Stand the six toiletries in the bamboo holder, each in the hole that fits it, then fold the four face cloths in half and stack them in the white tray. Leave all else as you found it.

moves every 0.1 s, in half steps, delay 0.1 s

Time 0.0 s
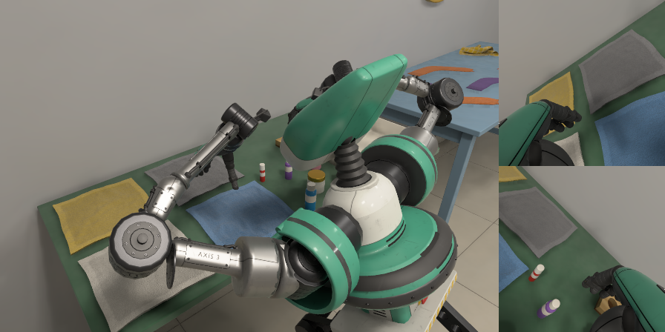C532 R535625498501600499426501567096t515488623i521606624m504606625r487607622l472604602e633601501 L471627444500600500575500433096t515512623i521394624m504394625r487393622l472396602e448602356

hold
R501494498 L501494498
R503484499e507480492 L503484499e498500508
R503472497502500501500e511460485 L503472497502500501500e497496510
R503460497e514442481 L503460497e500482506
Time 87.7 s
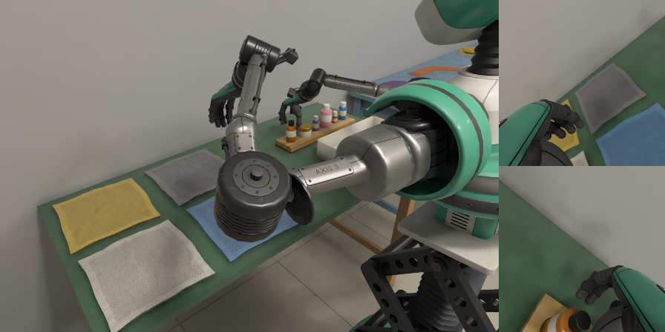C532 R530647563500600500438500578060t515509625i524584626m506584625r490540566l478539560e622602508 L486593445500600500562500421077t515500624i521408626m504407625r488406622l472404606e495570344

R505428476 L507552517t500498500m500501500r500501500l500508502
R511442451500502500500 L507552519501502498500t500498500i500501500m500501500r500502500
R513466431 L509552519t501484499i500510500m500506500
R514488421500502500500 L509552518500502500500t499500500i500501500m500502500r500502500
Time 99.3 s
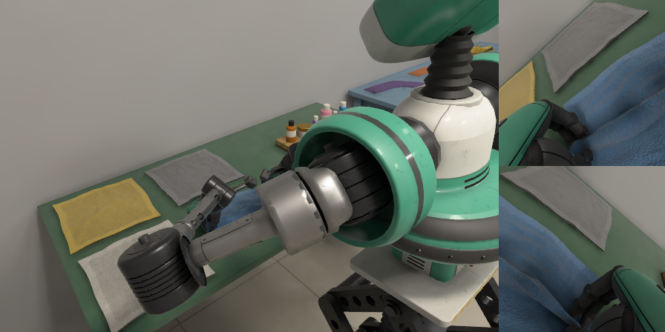C532 R507668470500600501443499582000t518533623i523550624m506546624r490541557l478541552e605623471 L462668440500600501557501418000t518454620i524439625m506442623r490459557l478459551e462597338

Rt502532486m498485490r499501499 Lt502477488i497519493m500511495
Rt502533485i498483492 Lr500498499
Rr500501499 Li496519493
Lt501476487
Lm500510495
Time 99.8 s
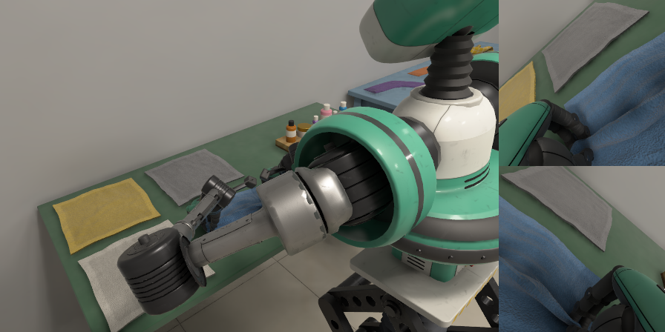C532 R507667470500600501443499582000t517533623i522549625m506546624r490543556l478542551e605623471 L462668440500600501557501418000t518454621i525440626m505444623r490457556l478458551e462597338

R504510499 Li496519492
Re503496505
Lm501510495
hold
hold
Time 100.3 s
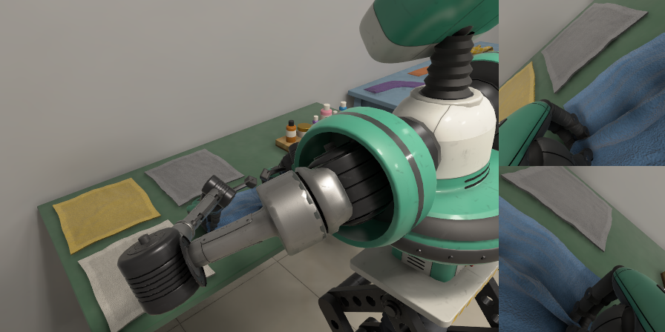C532 R507667470500600501443499582000t517533623i522549625m506546624r490543556l478542551e605623472 L462668440500600501557501418000t518454621i524439626m505444623r490457556l478458551e462597338

hold
R504504499 L501498498i496520492
R504498499 L501492498
R504490501t502534485 L500484500
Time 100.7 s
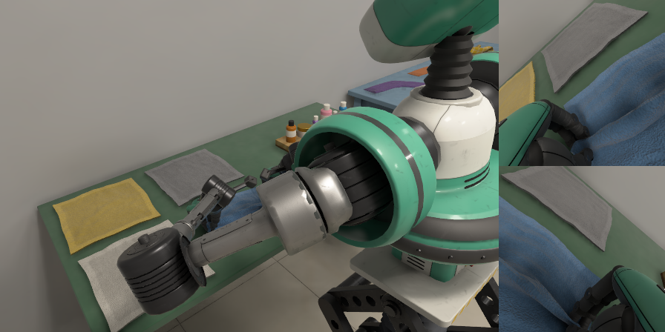C532 R507667470500600500443500582000t517533623i522549625m506546624r490543556l478542551e605622472 L462668440500600500557500418000t518454621i524440626m506444623r490457556l478458551e462597338

R502482501 L500478500
R502472501 L500470500
R501466498i496483492 L500466500
R500462500 L500462500
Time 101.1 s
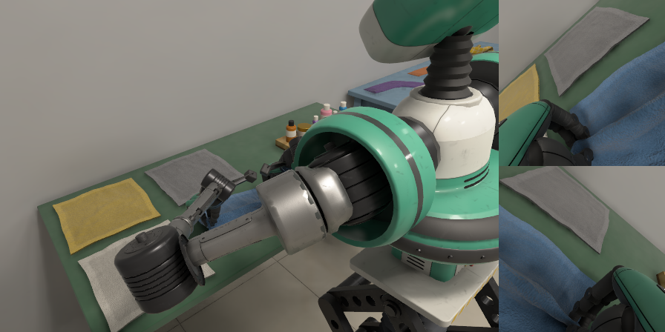C532 R508663470500600500443500582000t518533624i522549625m506546625r490543556l478542551e605622472 L462663440500600500557500418000t518454621i524440626m506444623r490457556l478458551e461595338

R500460500 L500460500
R500456500t502534484 L500456500e494478498
R500454500 L500454500
R500452500 L500452500
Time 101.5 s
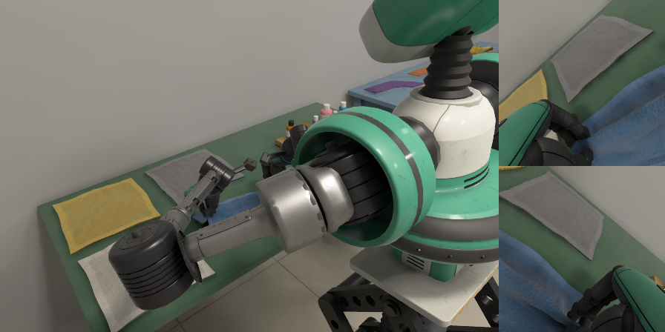C532 R508655470500600500443500582000t518533624i524548625m506546625r490543556l478542551e604620474 L462655440500600500557500418000t518454621i524440626m506444623r490457556l478458551e460592337

R500452500 L500454500
R500452500e488484513 L500454500
R500452500e488482513 L500452500
R500454500 L500454500
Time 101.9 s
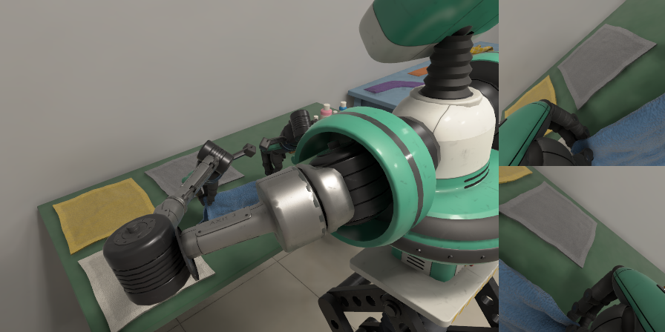C532 R508644470500600500443500582000t518533624i524548625m506546625r490543556l478542551e601617476 L462644440500600500557500418000t518454621i524440626m506444623r490457556l478458551e459588336

R501454498 L500454500
R501456498 L500458500
R500460500 L498460499
R500468500 L498468499
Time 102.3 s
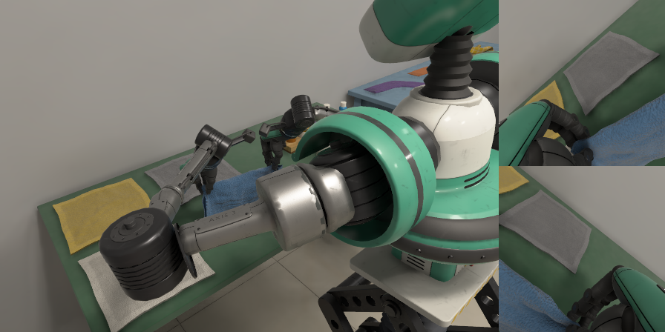C532 R508634470500600500443500582000t518533624i524548625m506546625r490543556l478542551e599614477 L462634440500600500557500418000t518454621i524440626m506444623r490457556l478458551e459586336

R500476500 L500476500
R500486500 L502486501
L500494500
hold
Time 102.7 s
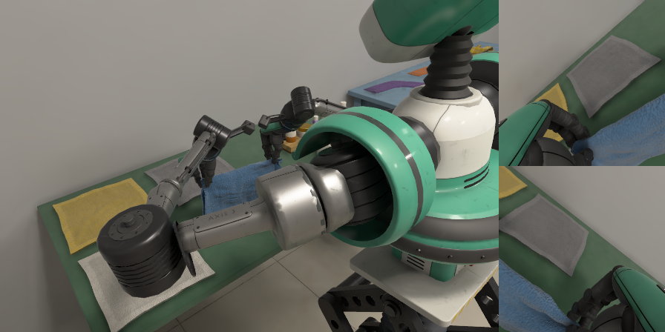C532 R508630470500600500443500582000t518533624i524548625m506546625r490543556l478542551e597613478 L462630440500600500557500418000t518454621i524440626m506444623r490457556l478458551e459584336

hold
hold
hold
hold
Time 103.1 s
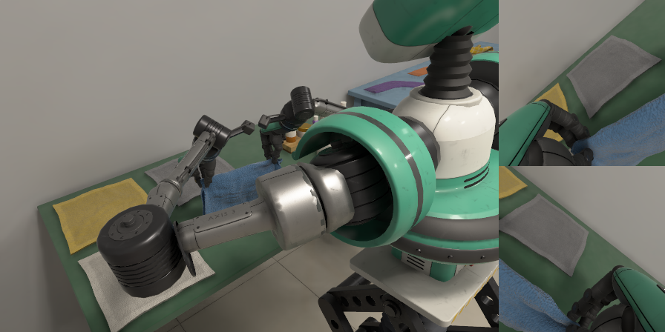C532 R508630470500600500443500582000t518533624i524548625m506546625r490543556l478542551e597613478 L462630440500600500557500418000t518454621i524440626m506444623r490457556l478458551e459584336

hold
hold
hold
hold
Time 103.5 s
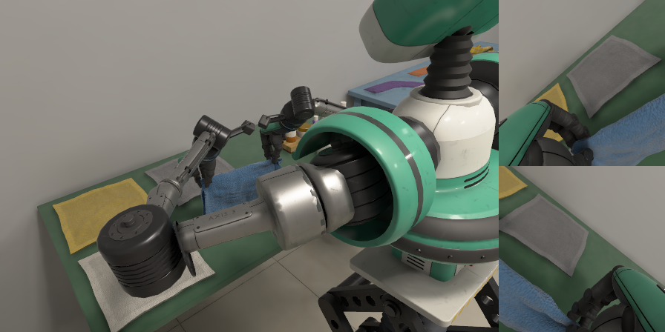C532 R508630470500600500443500582000t518533624i524548625m506546625r490543556l478542551e597613478 L462630440500600500557500418000t518454621i524440626m506444623r490457556l478458551e459584336

hold
hold
hold
hold
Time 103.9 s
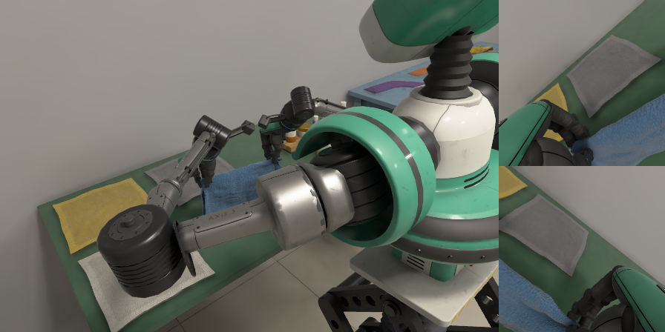C532 R508630470500600500443500582000t518533624i524548625m506546625r490543556l478542551e597613478 L462630440500600500557500418000t518454621i524440626m506444623r490457556l478458551e459584336

hold
hold
hold
hold
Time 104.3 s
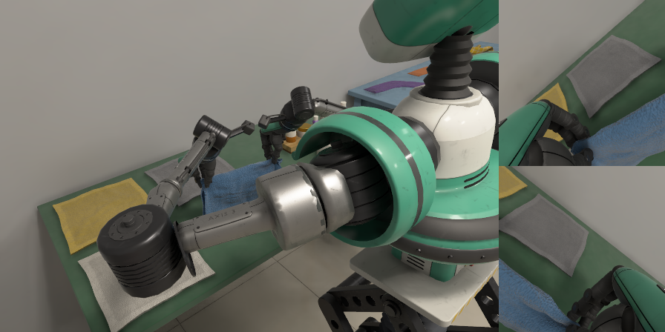C532 R508630470500600500443500582000t518533624i524548625m506546625r490543556l478542551e597613478 L462630440500600500557500418000t518454621i524440626m506444623r490457556l478458551e459584336

R508494502 L508494502
R515490507 L513488504
R522484511 L522482509
R529480513498498499500 L528480511500498500500
R538474518 L537474516
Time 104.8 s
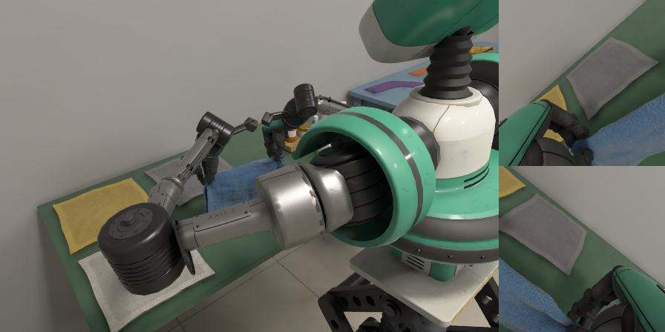C532 R510628471500600500443500582000t518533624i524548625m506546625r490543556l478542551e599612479 L465628441500600500557500418000t518454621i524440626m506444623r490457556l478458551e458585337

R545472522 L543472517
R549476524499498502500e550488515 L548476521497498501500e494500546
R551482524e556488515 L552480522
R552488527 L553486525
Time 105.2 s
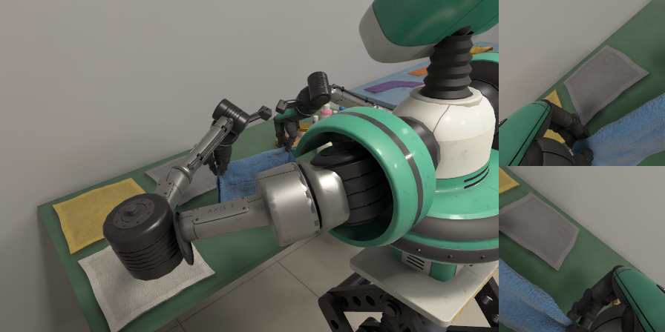C532 R519623476500600500442500581000t518533624i524548625m506546625r490543556l478542551e607611482 L473623445500600500558500418000t518454621i524440626m506444623r490457556l478458551e457585345

R554492527 L553494525
R554496529501498498500 L551498524500498500500
R552498529 L551498524
R554500529 L551498524
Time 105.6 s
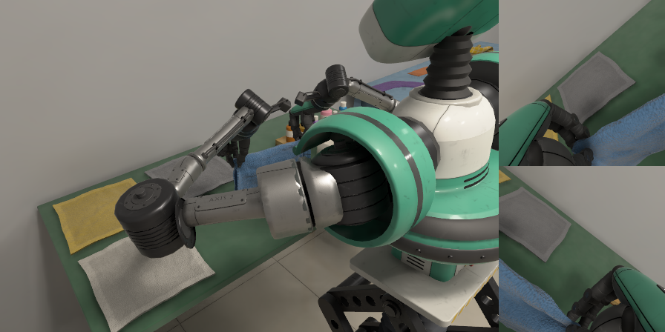C532 R530621482500600499441500581000t518533624i524548625m506546625r490543556l478542551e620609483 L485621451500600499559500419000t518454621i524440626m506444623r490457556l478458551e458587357

R552500527 L551498524
R549500526500498500500 L547500523
R543498524 L540500519500498500500
R536498520 L533500516e510498535
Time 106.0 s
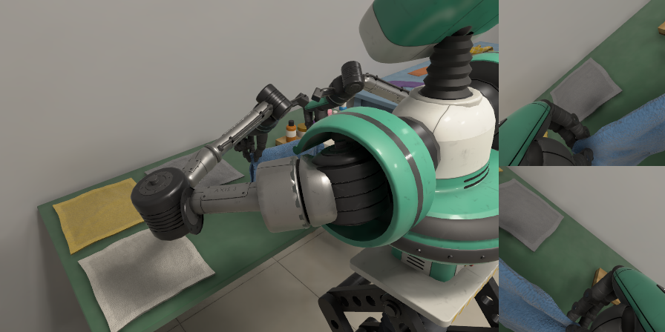C532 R539621487500600499441500581000t518533624i524548625m506546625r490543556l478542551e633606483 L494621456500600500559500419000t518454621i525440626m506444623r490457556l478458551e460590368

R529500515 L526500512m499511495
R522500511 L518500510
R514500509 L513500506
R506498506
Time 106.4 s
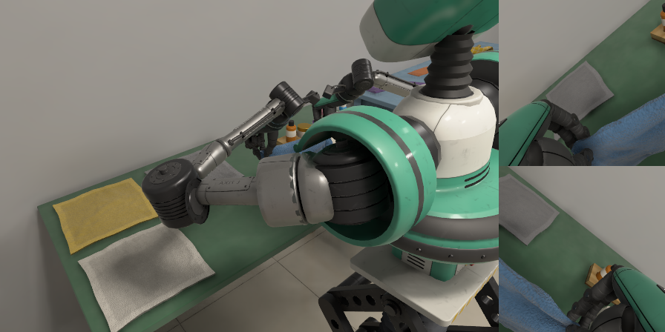C532 R547621491500600499440500580000t518533624i524548625m506546625r490543556l478542551e642602481 L502621459500600499560500420000t518454621i524440626m505444623r490457556l478458551e462590375

R503500503 L500500500
hold
hold
B500499500
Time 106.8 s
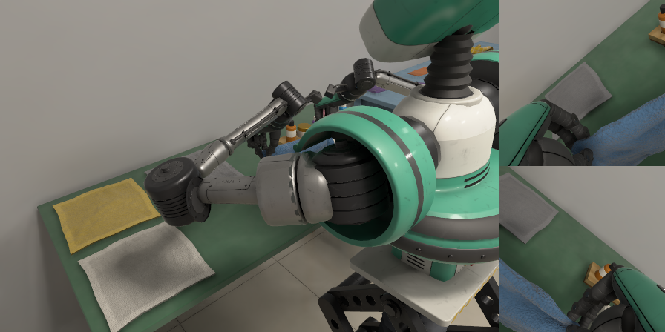C532 R548621491500600499440500580000t518533624i524548625m506546625r490543556l478542551e643602481 L503621460500600500559500420000t518454621i524440626m505444623r490457556l478458551e463590376

B500497500
B499492500
B498486500
B497479500
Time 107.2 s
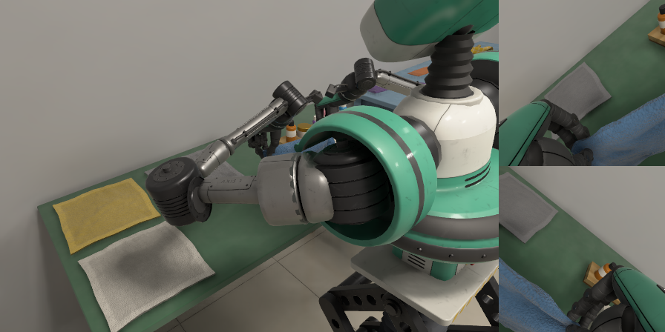C532 R549621492500600499440500580000t518533624i524548625m506546625r490543556l478542551e645602482 L504621460500600500559500420000t518454621i524440626m505444623r490457556l478458551e464590377

B496473500
B496467500
B495462500
B494457500
